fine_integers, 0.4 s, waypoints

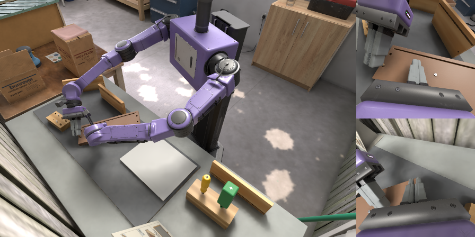R 708 11 822, 24 77 -59, 88 -43 -19, 6. L 613 20 824, -6 -77 -63, -100 8 0, 0. Base. Camera 614 773 1624, -35 -58 -74, -87 48 4
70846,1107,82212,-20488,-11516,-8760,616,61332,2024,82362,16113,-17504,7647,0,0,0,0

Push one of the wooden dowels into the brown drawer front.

70846,1107,81412,-20549,-11532,-8532,0,61402,2014,81568,16075,-17654,7521,0,-6,0,-6
